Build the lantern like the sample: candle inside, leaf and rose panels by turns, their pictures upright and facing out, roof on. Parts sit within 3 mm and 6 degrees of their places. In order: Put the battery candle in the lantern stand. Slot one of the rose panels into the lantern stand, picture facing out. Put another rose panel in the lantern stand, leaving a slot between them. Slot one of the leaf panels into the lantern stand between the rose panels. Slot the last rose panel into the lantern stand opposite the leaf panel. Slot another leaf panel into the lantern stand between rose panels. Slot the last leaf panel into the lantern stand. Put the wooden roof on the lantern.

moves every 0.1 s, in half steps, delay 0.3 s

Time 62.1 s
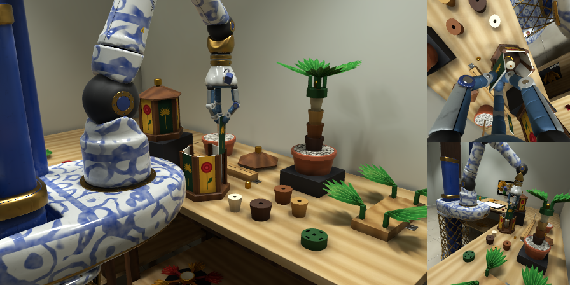C517 R504566522498599488405502530000t500490646i505504646m495503645e471458470

R498572495508500497500
R499578497
R501570498
R500558500
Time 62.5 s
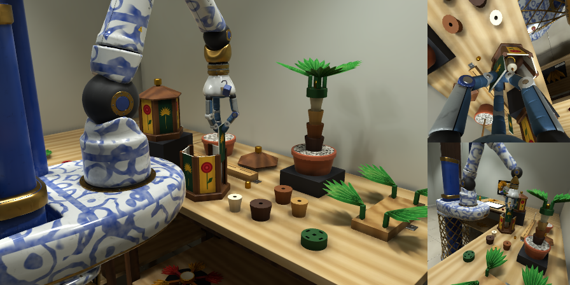C517 R503576519502600497405502530000t500490646i505504646m495503645e473459470

R500540500
R500526500t500511494i486492490m514492490
R500512500t500504498i495497497m505497497
Rt500499500i501500500m499500500
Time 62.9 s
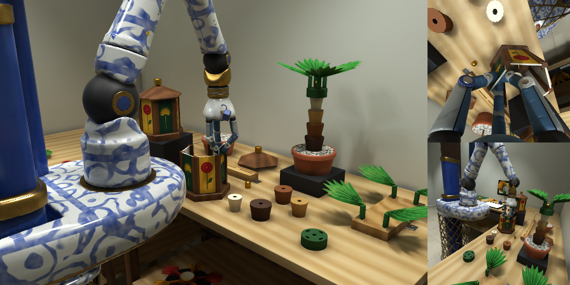C517 R503590519502600498405502530000t500490646i505504646m494503645e479464476

Rt500499500i501501500m499501500
Rt500498500i502501500m499501500
Rt500498500i502501500m498501500
Rt500495500i505503500m495503500
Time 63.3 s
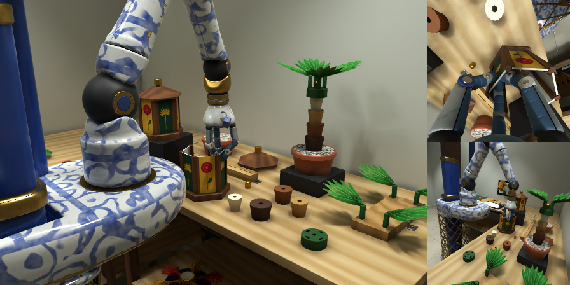C517 R503592519502600498405503530004t500488646i507505646m493504646e480464477

Rt500495500i506503500m493503500
Rt500497500
R500500500t500500501i504501501
Rm498501501
Rt500501500
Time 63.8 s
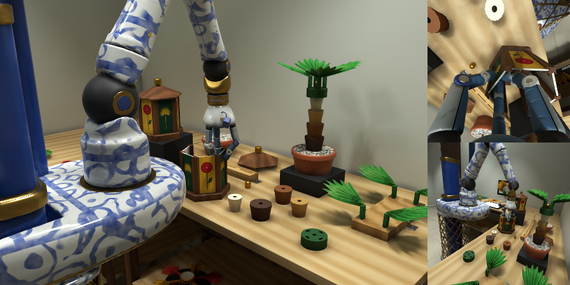C517 R503592519502600498405503530014t500483646i512508646m488507646e480464477

hold
hold
R500484500t500495500i505503500m496503500
R500468500t500494500m495503500
R499456502500502500500
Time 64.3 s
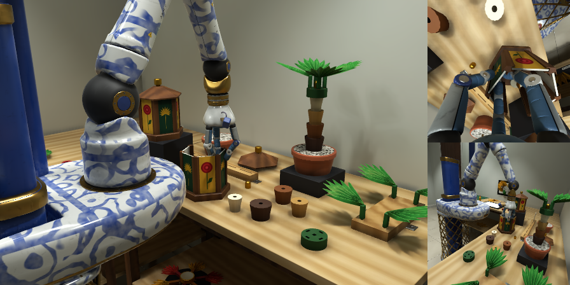C517 R503592519502600498405503530018t500483646i514508647m485508647e480464477

R501454512500508500500
R502456538497524501500i501501500
R501464569496544503500
R495474595496558503500
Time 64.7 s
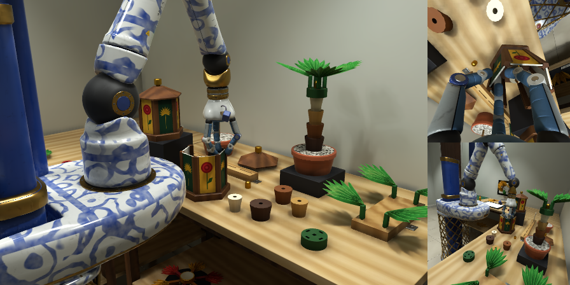C517 R503585519502600498405503532028t500478646i519511647m481511647e476461473

R490482606498566504500
R483488609498568504500
R479492610498568504500
R474494607501566503500
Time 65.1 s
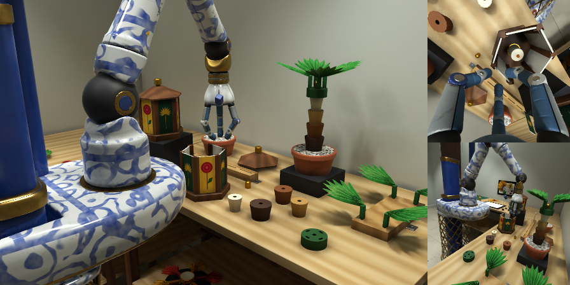C517 R502578535499600495421503561029t500478646i519511647m480511647e477465483

R470496605501566503500
R466498604503566504500
R460500603503564504500
R456502601503564504500
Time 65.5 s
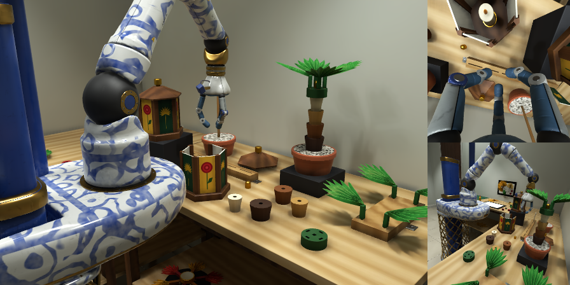C517 R498576558494600495459502591029t500478646i519511647m480511647e476475497

R453504599503564504500
R447504597505562503500
R444506595505562503500
R438508593505560503500
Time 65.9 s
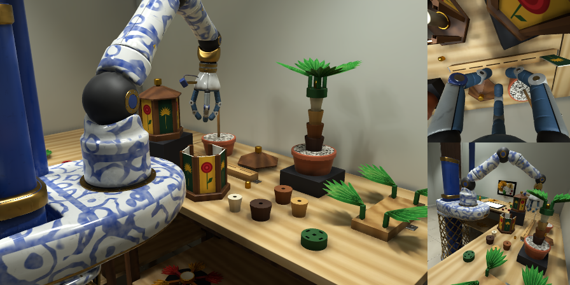C517 R489576580490599498505502600029t500478646i519511647m480511647e472486510

R434512588505560503500
R429518579505556503500
R433524568504550502500
R452526546504534500500
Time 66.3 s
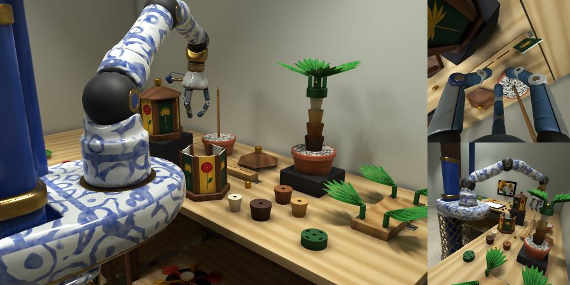C517 R477578600489599505548501588029t500478646i519511647m480511647e465499521

R474526523503518499500
R491514509
R498506504502502501500
R500500500
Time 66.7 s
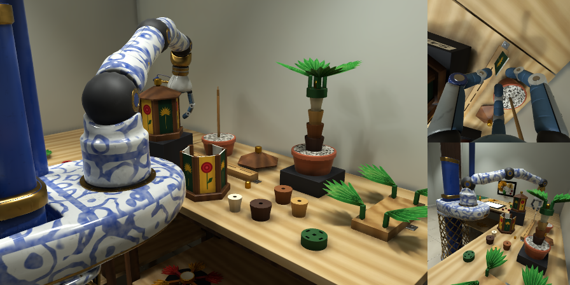C517 R464583612491599509572501569029t500478646i519511647m480511647e458510527

hold
hold
R503508504t500502500i497498500m503499500
R506518505t500505500i495497500m505497500
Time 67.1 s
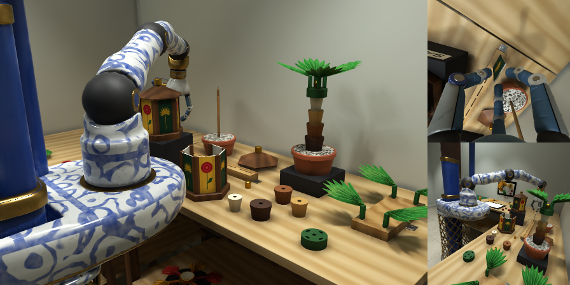C517 R464584613490599510574500568029t500478646i519511647m480511647e458510527

R508534506
R507544508500498500500t500505500i495497500m505497500
R505540504t500505500i495497500m505497500
R500528500t500505500i495497500m505497500
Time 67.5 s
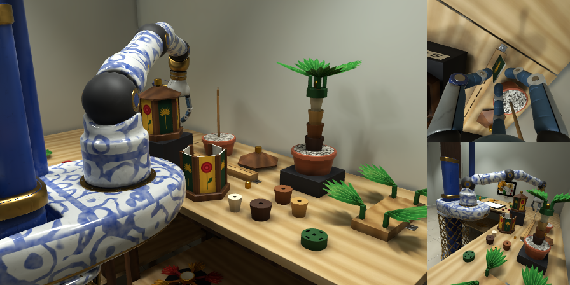C517 R464587614490599510574500568023t500481646i517510647m483510647e459514528

R499512497t500505500i495497499m505497499
Rt500505500i495497499m505497499
Rt500505500i495497500m505497500
Rt500499500i500499500
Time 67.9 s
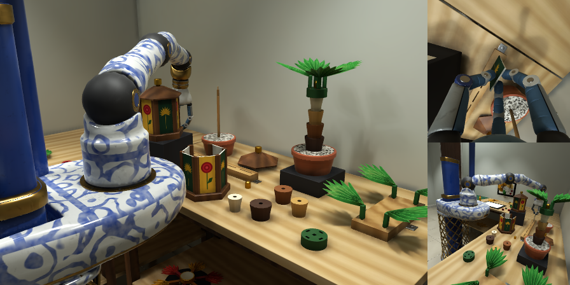C517 R465594614490599510573500568009t500487646i510506647m489506647e459518529

Rt500503498i497498498m503498498
Rt500509495i490493493m510494493
R500498500t500516492i483490488m516491488
R500484500t500517491i482489487m517489487
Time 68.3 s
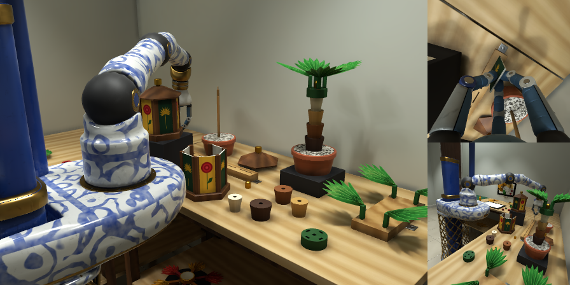C517 R465594614490599510573500568005t500488647i508505647m492505647e459518529

R500468500
R501454498
R502444496500502500500
R505426489500508500500
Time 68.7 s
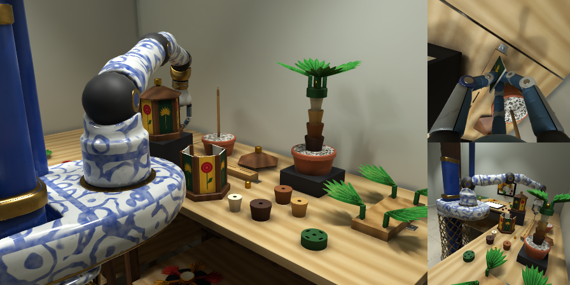C517 R465592614490599510573500568000t500491646i506505645m494504645e459517529

R510408478500518500500
R521402461501534498500
R527410442498550499500
R533424425496566498500e478392439
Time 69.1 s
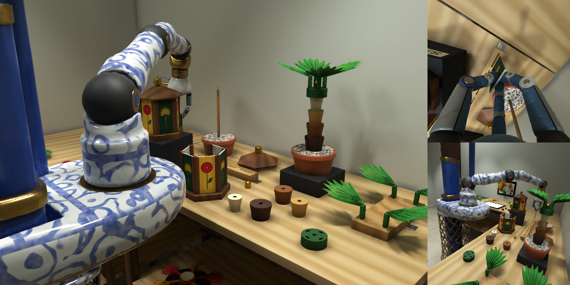C517 R466579613491599510576500565000t500491646i506505645m494504645e459506525

R537440413496576500500e472402433
R539456403496582500500
R542466398496586500500
R539476395496588500500
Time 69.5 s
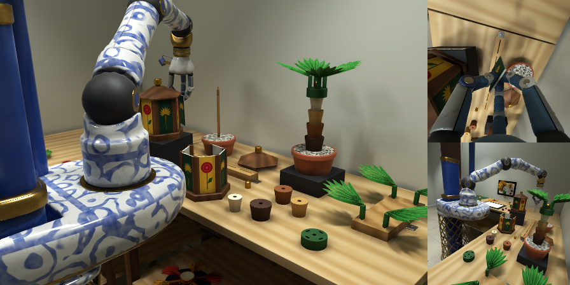C517 R472561600496599512595500531000t500491646i506505645m494504645e455483512

R535482393495588502500i484488488m515489489
R534488390494588504500
R534492390494586504500
R530498390495584502500
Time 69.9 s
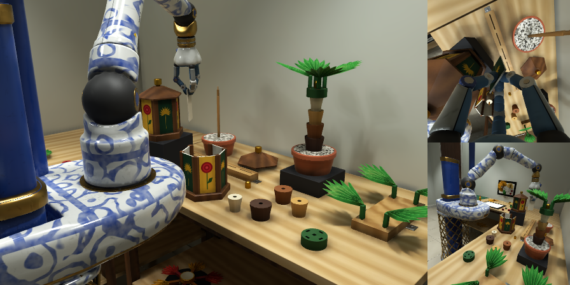C517 R480555578502599510595501469000t500491646i506505645m494504645e451468497

R525504390496584503500
R520514392496578503500
R516524401498568504500
R509530434496546503500
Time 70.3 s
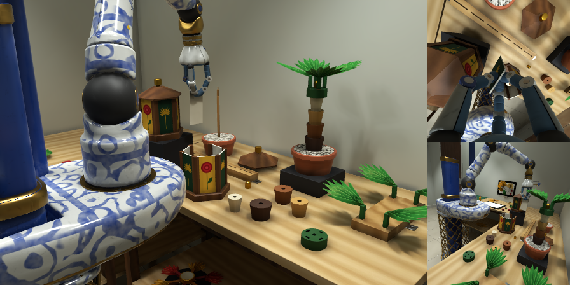C517 R487554555504600506559502419000t500491646i506504645m494504645e449460483

R505530467497524501500
R502520490
hold
hold
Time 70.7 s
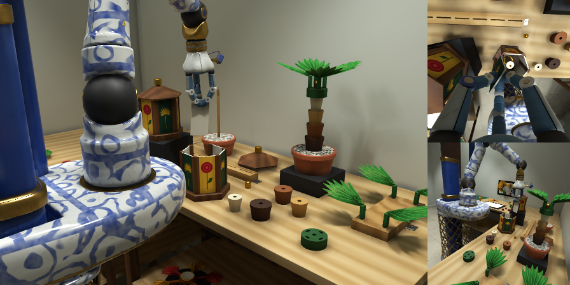C517 R490559537503600503521502402000t500491646i506504645m494504645e449457476

Rt500516491m514488489
hold
R502504501501500503500
R504508502500500504500
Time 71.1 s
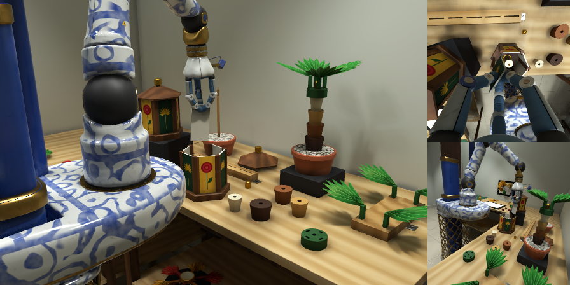C517 R490561536504600502519502402000t500491646i506504645m494504645e449457476

R505510503500500504500i485488488
R504510502
R502510501
R502510501
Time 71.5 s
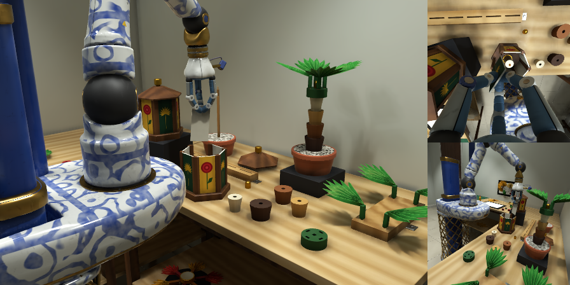C517 R490562537502600502519502402000t500491646i506504645m494504645e450458478

R505508503
R506506501
R502506501
R496508498502500496500
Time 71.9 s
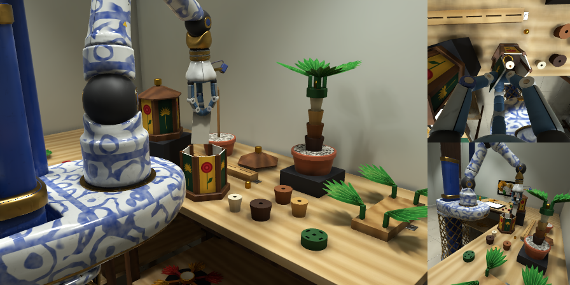C517 R491564537501600503519502402000t500491646i506504645m494504645e450459480

R496508498
R498504499t500517490i486487489
hold
hold
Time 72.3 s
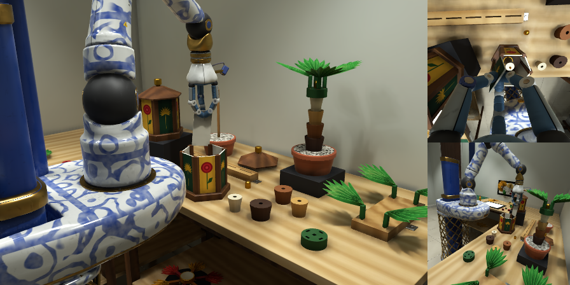C517 R491566537503600503519503402000t500491646i506504645m494504645e450459480

hold
R490512498502500492500t500514492i489489492m510490493
R484528497503500484500t500512494i492491494m507492495
R484556497t500511494i494492495m505493496
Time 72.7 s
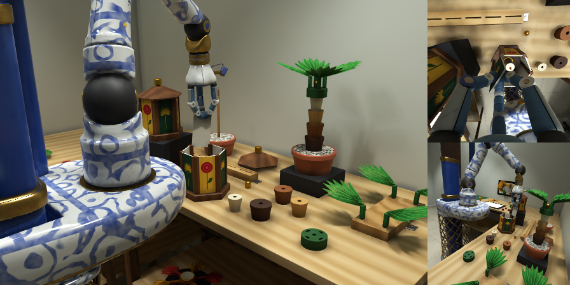C517 R491566537503600503519503402000t500491646i506504645m494504645e450459480

R492580498t500510495i495493496m504493497
R499590502499500502500t500509495i496494497m503494497
R500584500500500504500m502495497
R500564500500500504500t500508496i497494498m502495498
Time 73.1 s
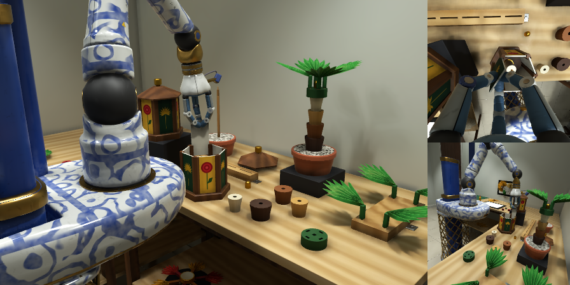C517 R488577537510599504519502402001t500490646i506504646m494504646e447461484

R501540498501500503500t500506497i498496498m501496499
R500516500t500502499i499499499m501499500
Rt500499500i501500500m500500499
Rt500499500i501501500m499501500
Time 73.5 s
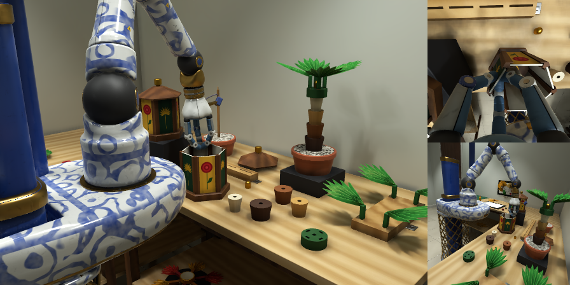C517 R488591537508600504519502402002t500490646i506505646m493505646e450466494

Rt500498500i502501500m498501500
R501500498t500498500i502501500m497501500
Rt500495500i506503500m494503500
hold
Rm495502501
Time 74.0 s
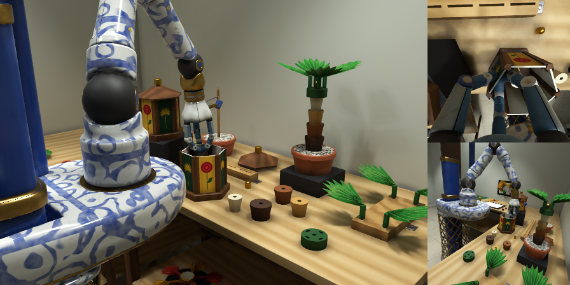C517 R488592536508600504518503402007t500487647i509506646m491506646e450467494

Ri503501501
hold
hold
R500484500t500495500i505502500m495503500
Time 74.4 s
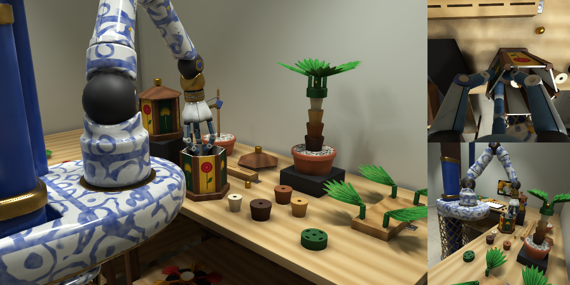C517 R488592536508600504518503402017t500483647i514509646m486508646e451466494

R500468500t500489500i510505500m490505500
R503456504500496500500t500488500i511506500m489506500
R507454508499488502500t500491500
R523466522497466501500
R542478538497442501500
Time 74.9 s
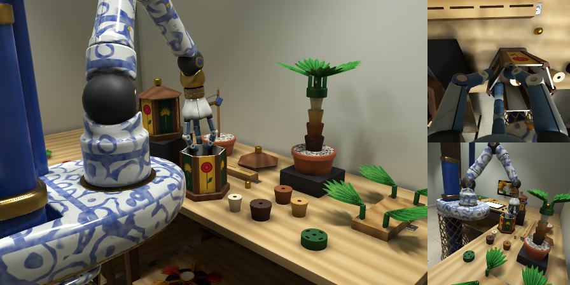C517 R488587536507600504519503402031t500476647i520511647m480511647e450464491

R556492551496424503500
R563500559496414503500
R567506560496410503500
R566506562497410501500
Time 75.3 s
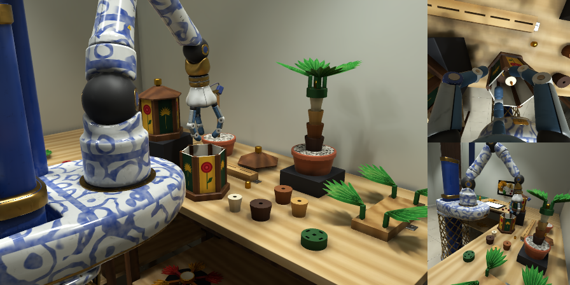C517 R494581542505600505548502412044t500470647i526515647m474515647e456465492

R566508562497410501500
R568510563497410501500
R568514566498410499500
R568516566498412499500
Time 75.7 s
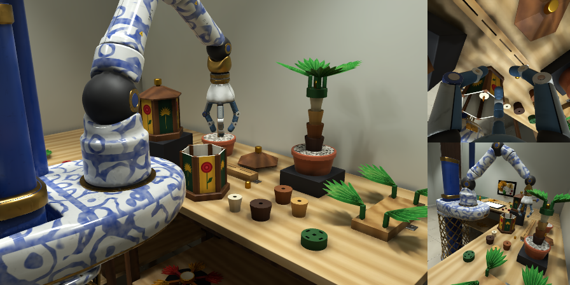C517 R508582556500600504591501459044t500470647i526515647m474515647e470475501

R569518568498410499500
R571524569499412497500
R567536565501420498500
R556544555501432498500
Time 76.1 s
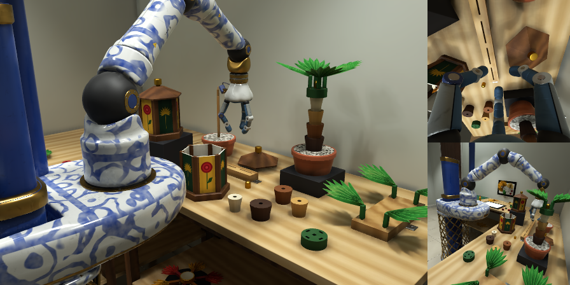C517 R522585569498600501597502524044t500470647i526515647m474515647e484491509

R537546535502458496500
R516538517502480496500
R504518506
hold
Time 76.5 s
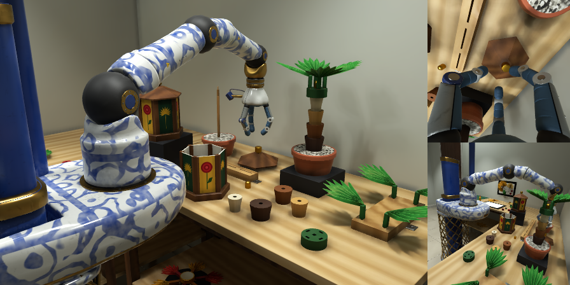C517 R536593582499600499571502571044t500470647i526515647m474515647e493516516

R499500502
hold
hold
hold
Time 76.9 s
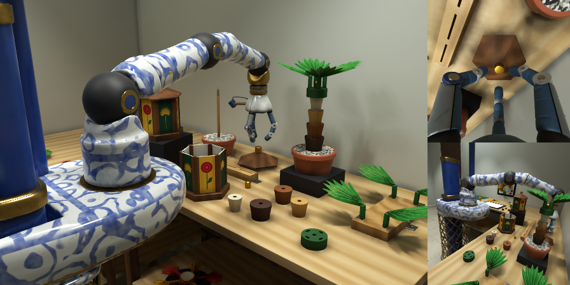C517 R537596583500600500567500574044t500470647i526515647m474515647e493518516

R500510500t500505500i495497500m505497500
R500522500
R500540500t500505500
R500550500t500505500i495497500m505497500
R500544500t500505500i495497500m505497500
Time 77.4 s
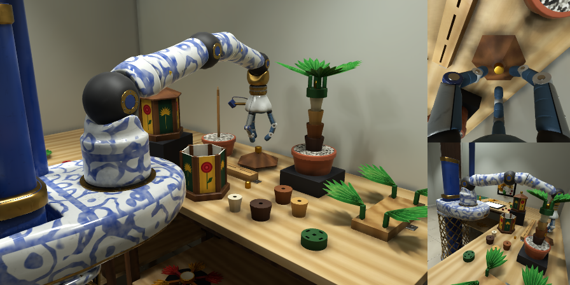C517 R537598583500600500567500574040t500472647i524514647m476514647e493519517

R500530500t500505500
R500514500t500505500i495497500m505497500
Rt500505500i495497500m501500500
Rt500505500i495497500
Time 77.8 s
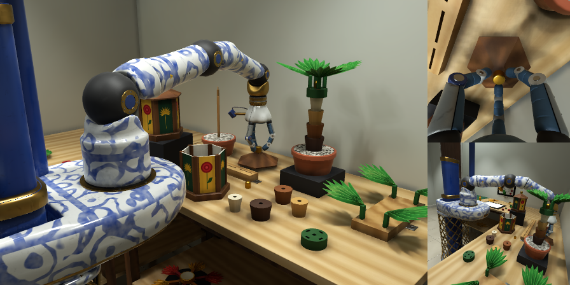C517 R537607583500600500567500574027t500478647i518511647m482511647e494524517

Rt500504498i495497497m506497497
Rt500510495i487492492m516491492
Rt500513493i483490489m521488489
R501496498t500513493
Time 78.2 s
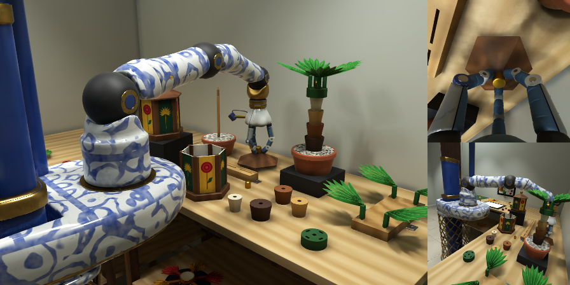C517 R537608583500600500567500574021t500482647i515509648m482510647e494524517

R501486498t500513493i483491490
R500472500t500514493i482491490m519489489
R498454499i482491489
R497440496500498500500t500515492i480491488m520488487
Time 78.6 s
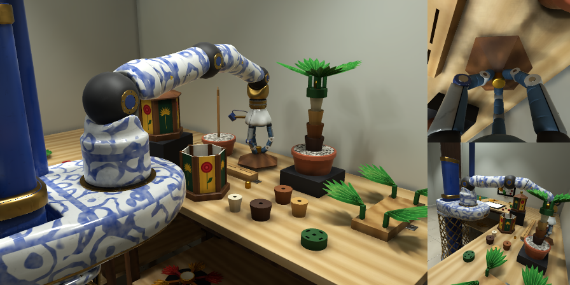C517 R537608583500600500567500574018t500483646i514508646m485509647e494524517

R491418487500494500500t500517491i478489486m522486485
R483404476501488498500t500518490i477489485m524485484
R471406459501480498500
R459416445501472498500
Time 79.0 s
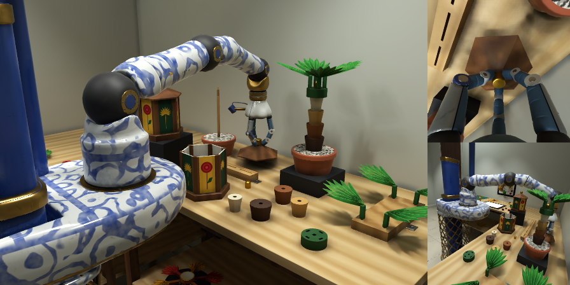C517 R536597583500600500566500575018t500483646i514508646m485509646e493514515

R449434429501466498500
R443448420501462498500
R438462415501462498500
R436470415501460498500
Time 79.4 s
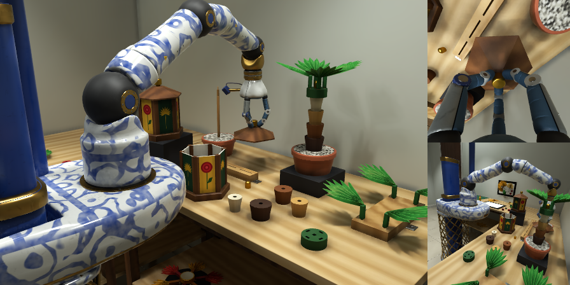C517 R530579573502600502553497585018t500484646i514508646m485509646e486488505

R436478412501460498500
R436482412501460498500
R436488412503460499500
R436492412503460499500
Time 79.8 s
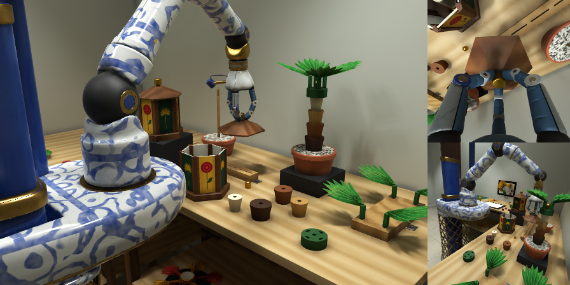C517 R516572555504600505527494596018t500484646i514508646m485509646e478469488

R438498415502464501500
R442504422500468500500
R459512443500476500500
R476514467499486502500
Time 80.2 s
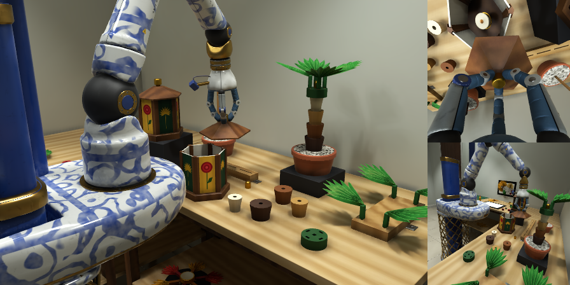C517 R503570537504600509499491600018t500484646i514508646m485509646e468458472

R491510487i477490486
hold
R500500500500500500500
hold
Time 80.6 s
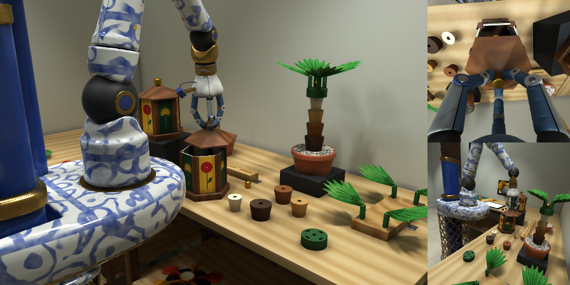C517 R495572526503599510484491598018t500484646i514508646m485509646e464456467

hold
R490502493
R480504486
R476508484503500499500
R480512486
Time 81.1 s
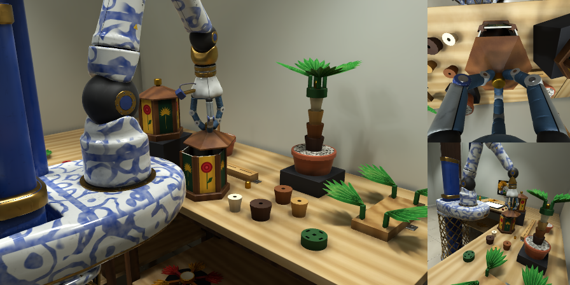C517 R495572526503599510484491598018t500484646i514508646m485509646e464456466

R489514490
R495512496
R500508496
R501504494
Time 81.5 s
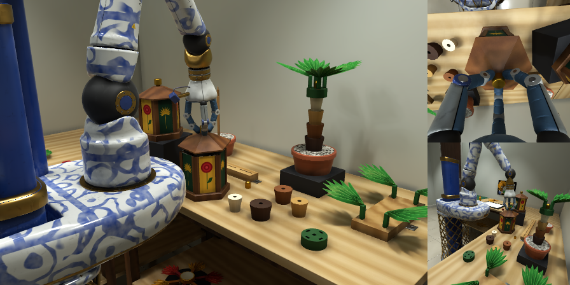C517 R490574523503599511484490598018t500484646i514508646m485509646e462455465

R498502495497500501500
R496502500
R498506504494500504500
R501506503489500504500
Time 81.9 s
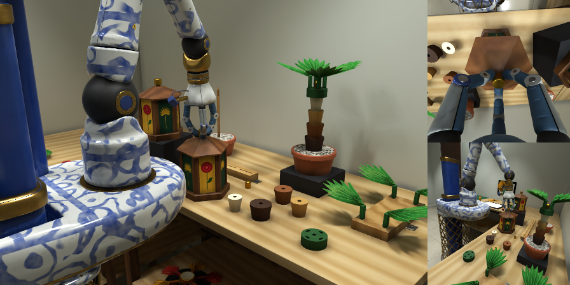C517 R490576522503599511484490598018t500484646i514508646m485509646e463455466

R503506504490500502500
R502506505492500503500
R501504503
hold
